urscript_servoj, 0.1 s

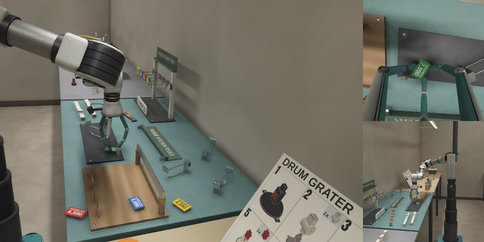R joints 76 27 -110 115 66 -73 25, 442 -13 21, 1 0 -100, 36 93 1, 37, tips 0 -28 199, 19 13 198, -19 13 198. Torso joints 490. Base. Camera 285 -1111 589, 35 86 -37, 94 -34 9
servoj([1.3229, 0.4799, -1.9133, 2.0105, 1.1465, -1.2673, 0.4349])
rq_move(202)
set_thumb([0.000, -0.028, 0.199])
set_index([0.019, 0.013, 0.198])
set_middle([-0.019, 0.013, 0.198])
set_torso([0.490])
set_base([0.000, 0.000, 0.0000])

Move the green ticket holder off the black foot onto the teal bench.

rq_move(228)
set_thumb([0.000, -0.016, 0.196])
set_index([0.011, 0.006, 0.195])
set_middle([-0.011, 0.006, 0.195])
